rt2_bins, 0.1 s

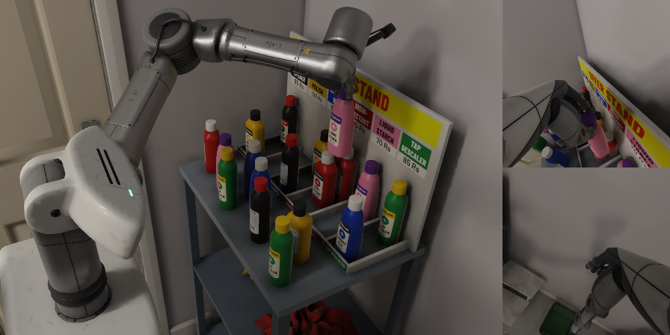R 489 -465 435, 0 0 -100, 100 0 0, 104, tips 9 -10 133, 25 112 135, 7 113 135, -11 113 131. L 698 336 352, 37 0 -93, -5 -100 -2, 22, tips 15 -31 133, 27 -69 136, 6 -69 135, -11 -47 60. Base. Camera 68 -439 826, 37 73 -58, 89 -45 0

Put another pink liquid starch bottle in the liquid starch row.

0 128 127 128 128 128 128 0 128 128 128 128 128 128 128 128 128 128 128 128 126 117 112 128 129 131 236 128 128 128 128 128 128 128 128 128 128 128 128 128 128 128
